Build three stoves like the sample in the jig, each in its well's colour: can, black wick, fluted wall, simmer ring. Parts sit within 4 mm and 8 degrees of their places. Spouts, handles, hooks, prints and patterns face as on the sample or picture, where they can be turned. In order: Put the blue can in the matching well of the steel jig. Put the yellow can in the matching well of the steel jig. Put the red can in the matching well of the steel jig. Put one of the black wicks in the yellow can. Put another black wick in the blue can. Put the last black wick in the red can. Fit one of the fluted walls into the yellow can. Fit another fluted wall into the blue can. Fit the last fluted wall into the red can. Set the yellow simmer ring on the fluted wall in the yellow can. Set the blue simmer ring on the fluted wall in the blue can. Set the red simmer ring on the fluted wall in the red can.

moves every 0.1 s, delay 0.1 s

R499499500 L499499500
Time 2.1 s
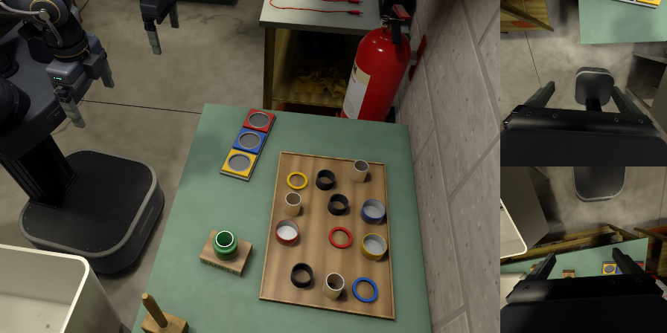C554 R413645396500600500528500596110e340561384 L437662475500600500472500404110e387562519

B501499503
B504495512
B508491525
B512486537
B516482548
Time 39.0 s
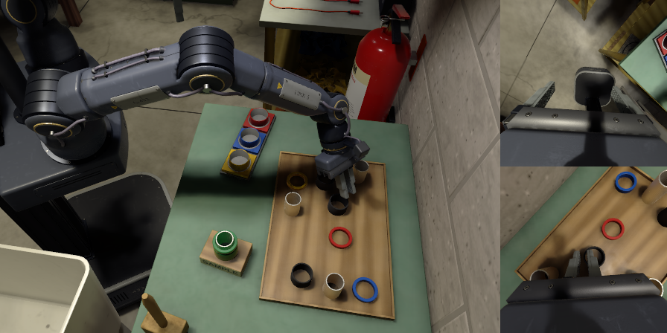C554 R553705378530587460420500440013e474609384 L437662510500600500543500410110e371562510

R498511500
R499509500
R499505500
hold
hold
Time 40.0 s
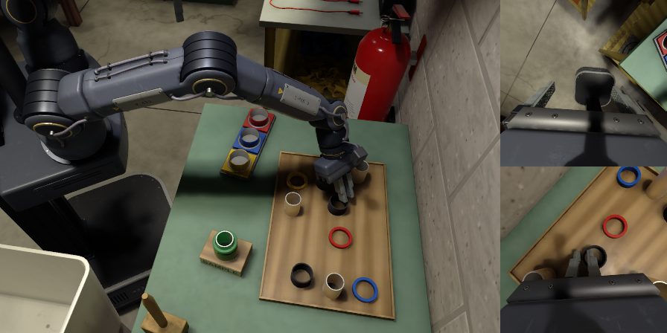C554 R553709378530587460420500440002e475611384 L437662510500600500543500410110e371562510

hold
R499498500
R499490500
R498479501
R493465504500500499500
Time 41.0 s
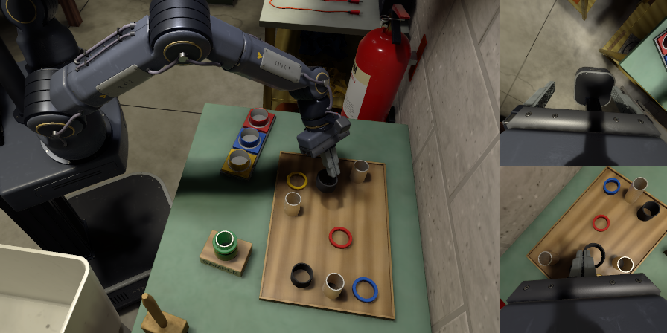C554 R538690386534586462420505440002e463588383 L437662510500600500543500410110e371562510

R450498525504500496500e479474508
R449498525503500496500e480477509
R449498525503500496500
R449500525503501496500
R450499525504501496500
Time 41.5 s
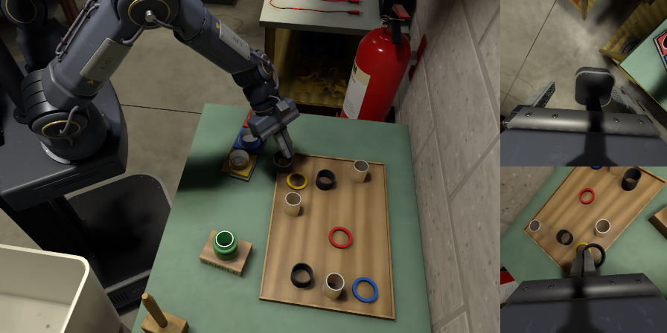C554 R512689399541585468421515441002e452576388 L437662510500600500543500410110e371562510

R450500524504500496500
R454504522503500496500
R459510519503500497500
R472514513503500497500
R485514507
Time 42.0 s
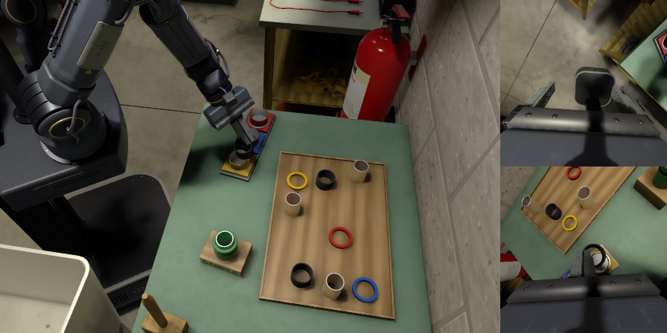C554 R490693410547584473423524441002e448573395 L437662510500600500543500410110e371562510

R493511503501501499500
R497507501
hold
R499501499
hold
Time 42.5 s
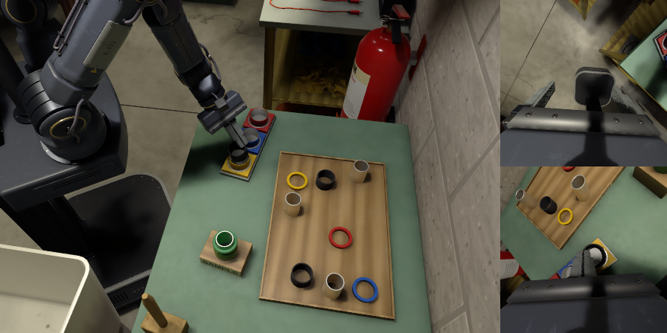C554 R489696411548584473422525442002e450575398 L437662510500600500543500410110e371562510

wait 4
R500499499
hold
hold
hold
R498502501500500497500
R497505502500500496500
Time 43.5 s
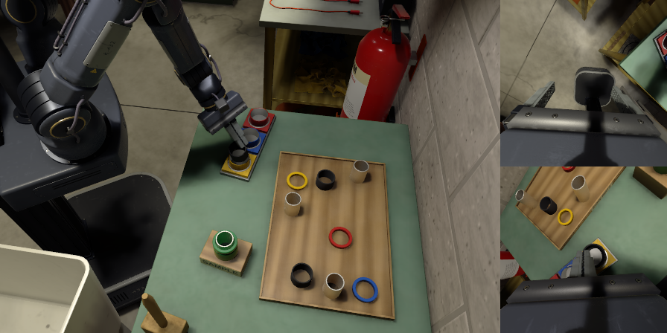C554 R489697411549583473423527442002e451575399 L437662510500600500543500410110e371562510

R498506502500500497500
R499506501
R500506500
R500507500
R500507501497500503500
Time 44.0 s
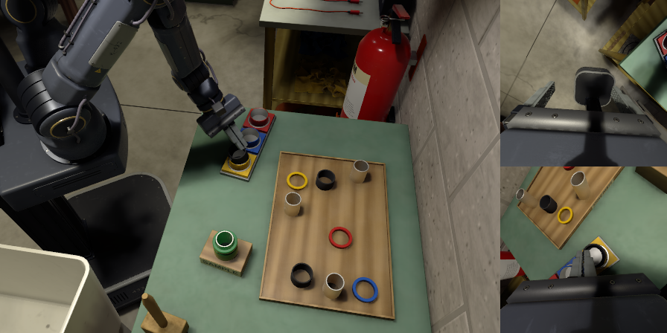C554 R489700412551582473423529442002e454579402 L437662510500600500543500410110e371562510

R501507501495500506500
R503509502492500510500
R503512502491500512500
R502512502492500511500
R501510501494500508500
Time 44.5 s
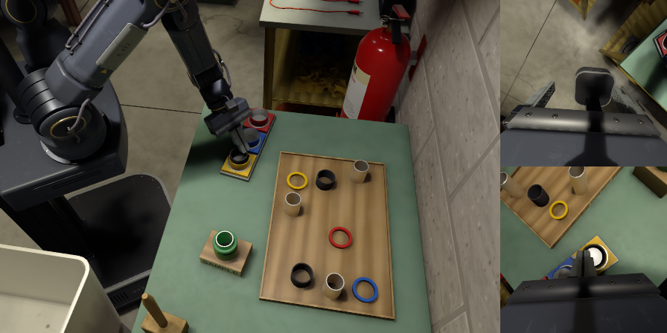C554 R490705412538585463421509440002e457582406 L437662510500600500543500410110e371562510

R500506501
R499502500499500501500
hold
hold
R499499499500500500511
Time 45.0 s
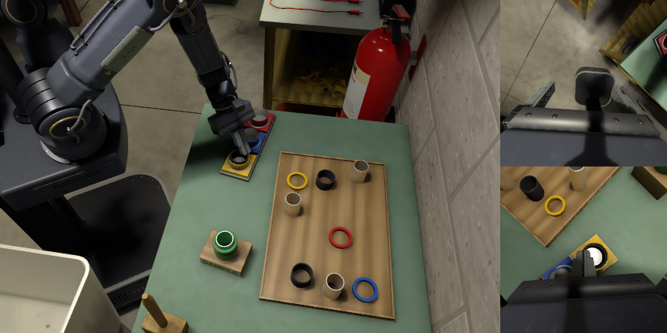C554 R490707413534585459420503440002e459586408 L437662510500600500543500410110e371562510

hold
hold
hold
hold
hold
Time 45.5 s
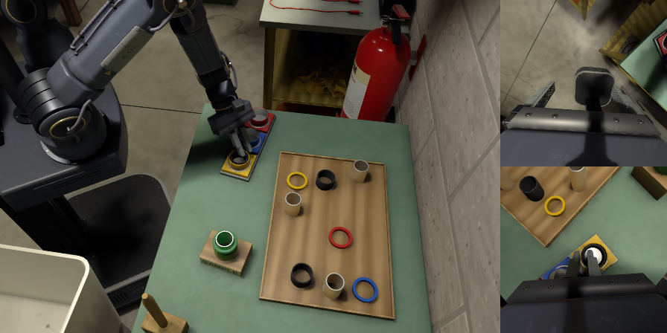C554 R490707413534585459420503440013e459586408 L437662510500600500543500410110e371562510

R500498500
R501491497
R503483491
R510480476
R517482461
R522486450
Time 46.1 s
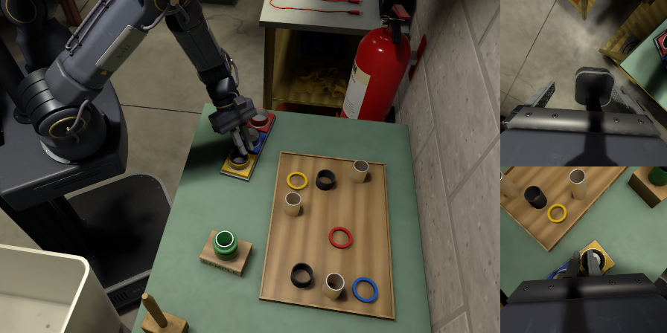C554 R493701406534585459420503440013e456580398 L437662510500600500543500410110e371562510

R523491449
R524494447500500501500
R524496446
R524498447
R524499447501501500500
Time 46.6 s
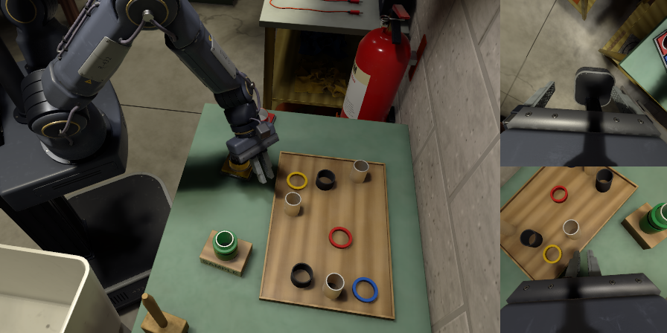C554 R506697378532585459420502440013e454578383 L437662510500600500543500410110e371562510

R523500448
R523500448500500501500
R523502448
R524504449
R522506451500500500500
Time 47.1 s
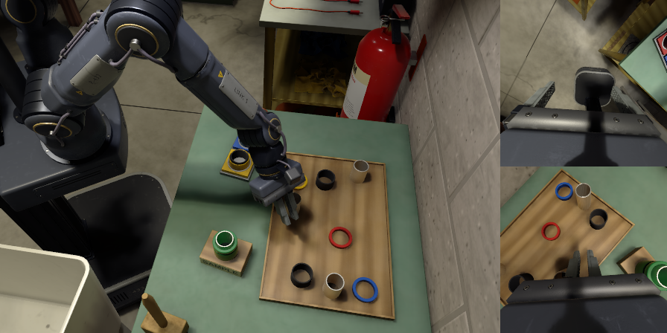C554 R518699350531586460420501440013e457584370 L437662510500600500543500410110e371562510

R520508455
R515510466500500501500
R509511478
R504508491
R501505497
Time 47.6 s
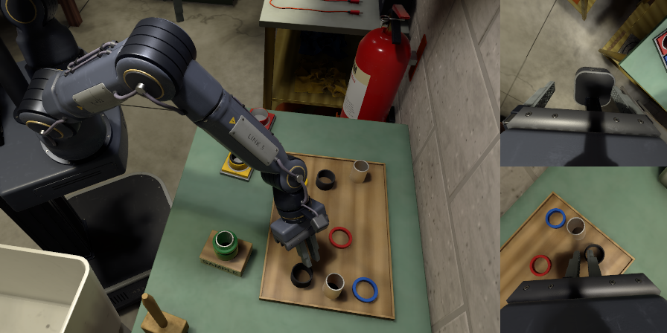C554 R526703333529587460420500441013e460592362 L437662510500600500543500410110e371562510

R500502500
hold
R499499500
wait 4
R498498501
hold
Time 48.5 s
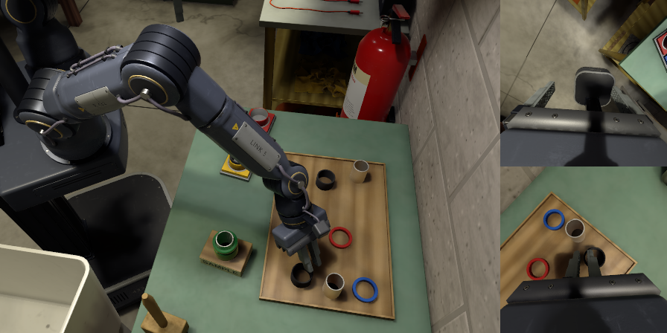C554 R527705332530587460420500440013e461593362 L437662510500600500543500410110e371562510

hold
hold
R499503501
R498508501
R498510501
R499508501
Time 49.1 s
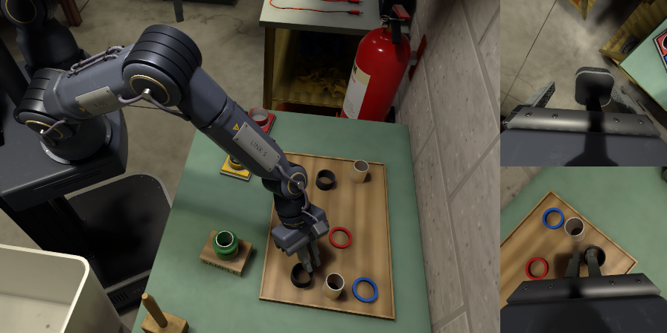C554 R526707332529587460420500441013e462595363 L437662510500600500543500410110e371562510

R500504501e502505498
R499501500
hold
R499499500500500499487
hold
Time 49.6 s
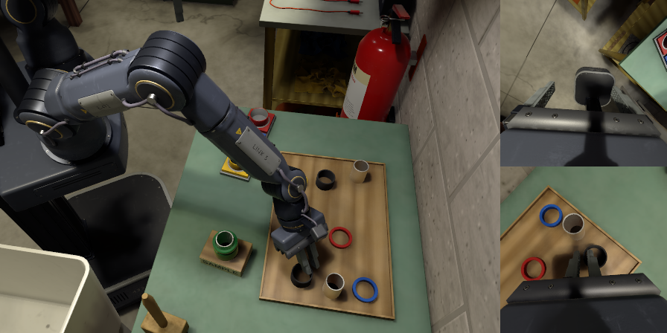C554 R527710332530587460420500440013e463596362 L437662510500600500543500410110e371562510

R499499501500500500500
hold
hold
hold
R499497500
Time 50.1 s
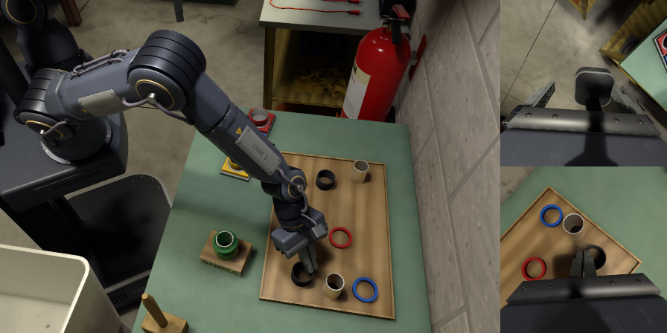C554 R527710332530587460420500440002e463596362 L437662510500600500543500410110e371562510

R498489500
R498479502
R495467512
R492460524
R488464537501500499500
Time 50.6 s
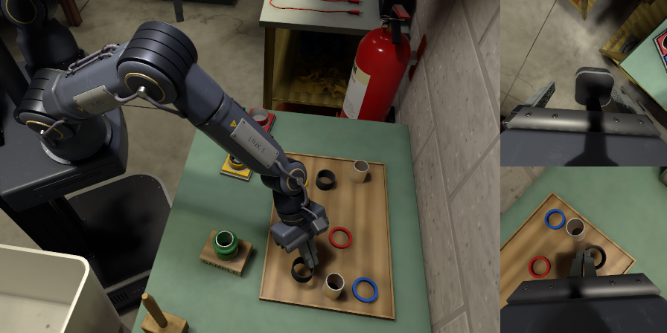C554 R526702334530587460420500441002e459590362 L438662510500600500543500410110e371562510

R484475545502500498500
R482485552502500498500
R482491554502500498500
R482496554503499497500
R482497554503499496500
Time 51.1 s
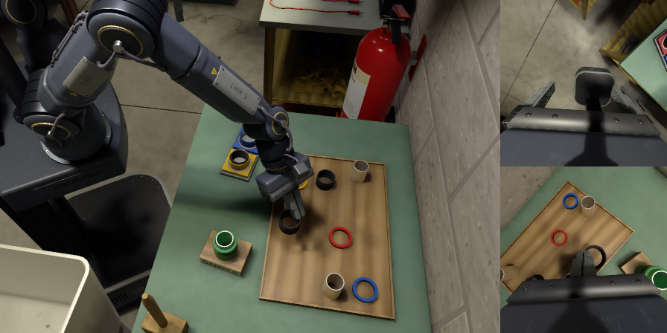C554 R519690358533587462420504440002e451578371 L437662510500600500543500410110e371562510

R481498555503499496500e497493517
R481499555503500497500
R481499555503500497500
R482499554503499496500
R482498555503499496500
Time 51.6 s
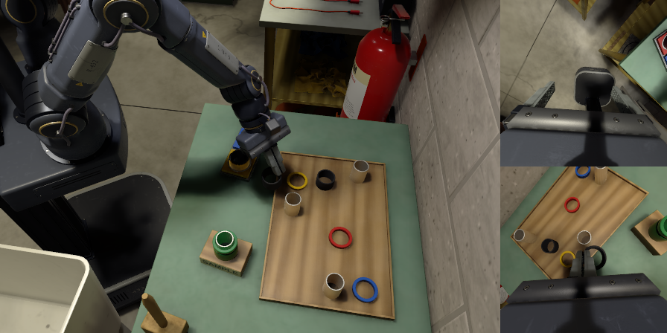C554 R509689389540586468421514440002e449574384 L437662510500600500543500410110e371562510

R482499554503499496500
R482501553503499497500
R482502554503499496500
R483505551503500497500
R484509546503500497500
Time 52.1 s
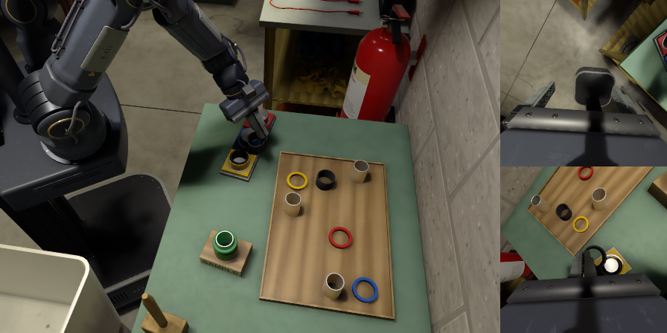C554 R500690418546584473424522439002e451575398 L437662510500600500543500410110e371562510

R488512534
R493512519501499499500
R496510509501499499500
R498507504
hold
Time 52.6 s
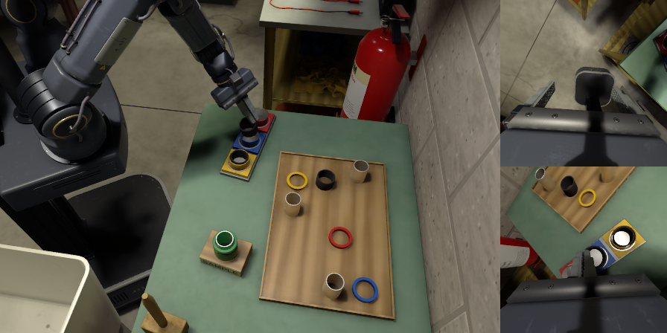C554 R496695431549584475425526440002e453579408 L437662510500600500543500410110e371562510

hold
hold
hold
R499500499
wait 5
R500500499
hold
hold
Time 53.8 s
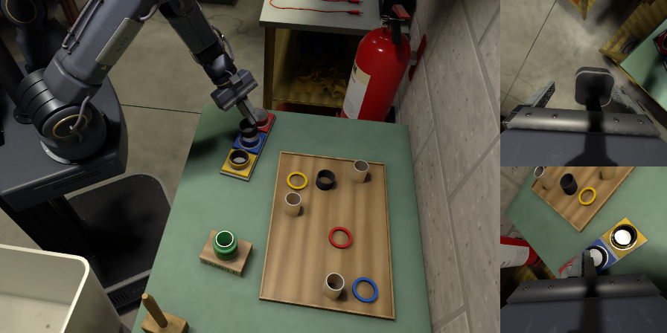C554 R496696431549584475425526440002e453580408 L437662510500600500543500410110e371562510

hold
R499501499
R500504499499500499500
R500506500
R500506500
R499506500
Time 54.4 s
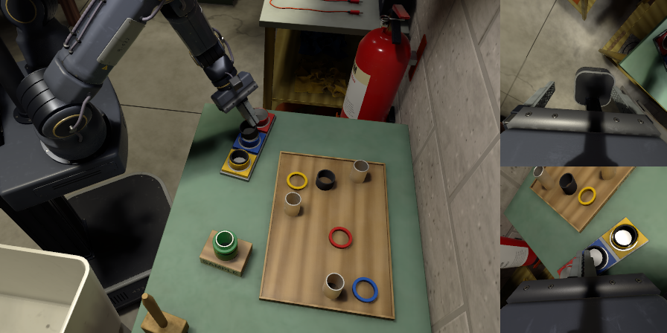C554 R496698431550583474425526439002e454581410 L437662510500600500543500410110e371562510

R499506500500501501500
R501506501498500503500
R502507501495500506500
R503510502492500509500
R503513502491500511500
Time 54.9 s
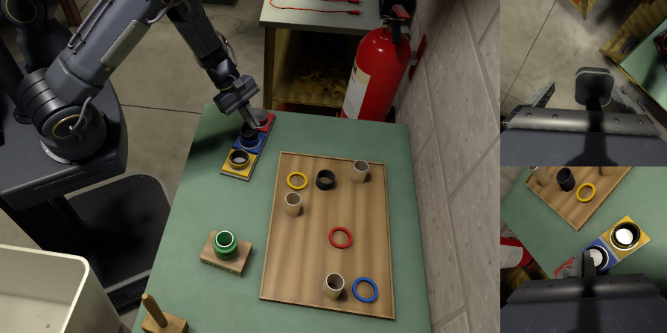C554 R497702431546584471424521439002e457584411 L437662510500600500543500410110e371562510

R502513502492500511500
R501510501494500508500
R500505501
R499502500499500501500
hold
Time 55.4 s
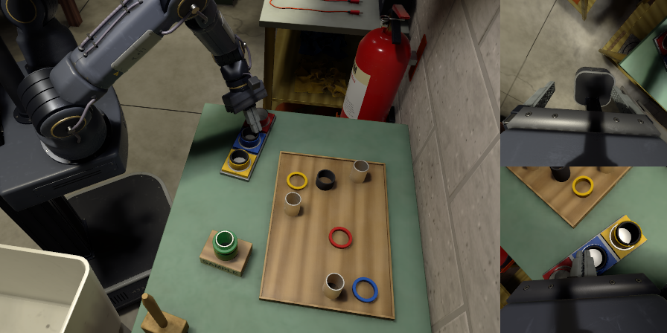C554 R498707432532586461422501438002e462592414 L437662510500600500543500410110e371562510

hold
R500499499500500500511
hold
hold
hold
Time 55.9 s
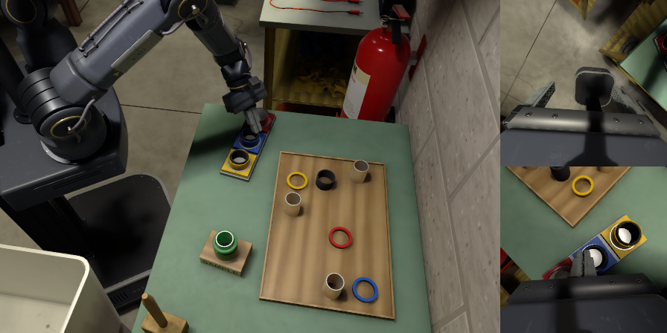C554 R498707432532586460422500438002e462592414 L437662510500600500543500410110e371562510

hold
hold
R499498499
R501491498
R506483495
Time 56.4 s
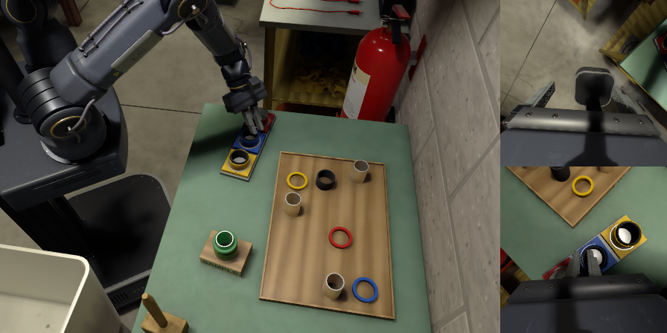C554 R498707432532586460422500438013e462592414 L437662510500600500543500410110e371562510

R519478486
R532479477
R541485470
R544492468500499500500
R544496468e512511477
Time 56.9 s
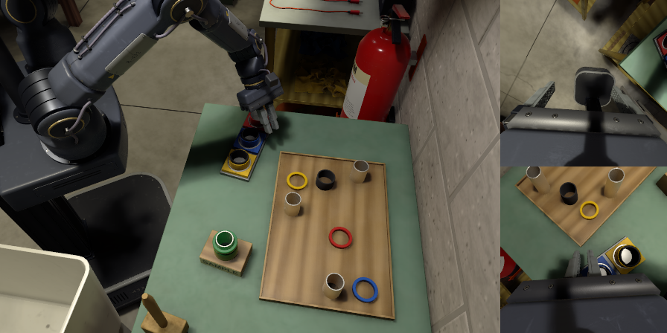C554 R510698423532586461422500438013e462588405 L437662510500600500543500410110e371562510

R545498468
R546500467500499500500
R545503468
R543506469
R538510472
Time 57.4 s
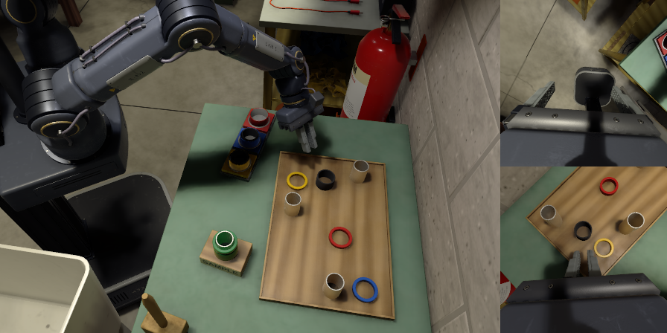C554 R537698405531587461423499437013e470598393 L437662510500600500543500410110e371562510

R527511480
R516511488500499499500
R507509495
R502507498
R500503500
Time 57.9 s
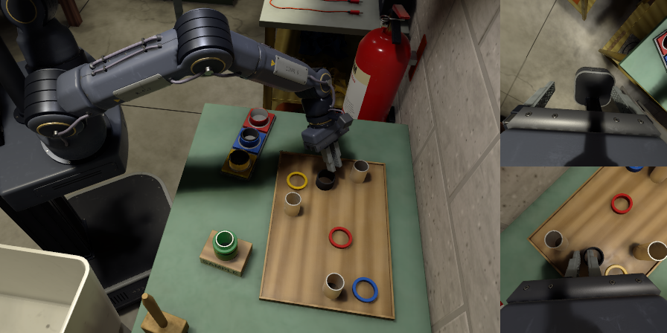C554 R547704397532586461423500436013e473606391 L437662510500600500543500410110e371562510

hold
hold
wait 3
R498503500
R498508500
R498511500
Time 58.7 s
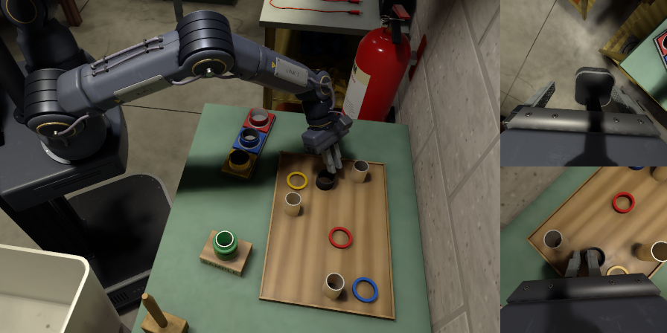C554 R547706397532586461423500436013e474607391 L437662510500600500543500410110e371562510

R499510500501500500500
R499505500
hold
hold
R499499500500500500487
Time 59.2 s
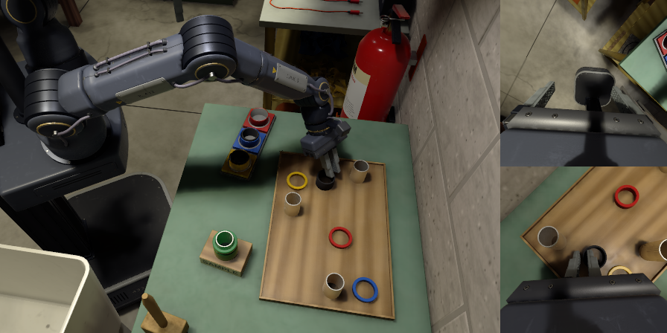C554 R547709397532587462423500436013e474608392 L437662510500600500543500410110e371562510

hold
hold
hold
R499494500
R499484501499500500500
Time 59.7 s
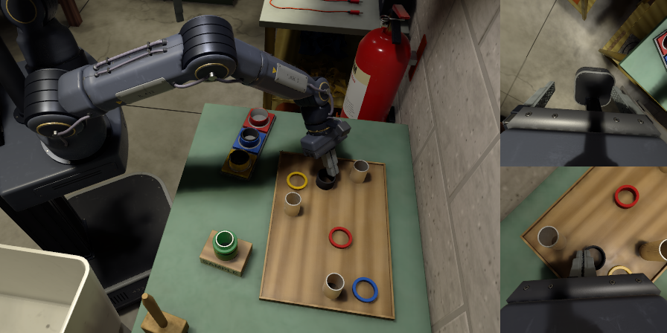C554 R547709397532587462423500436002e474608391 L437662510500600500543500410110e371562510

R494472506
R486462516501500499500
R477462526502499498500
R470471535503499497500
R465481541503500497500e485477510
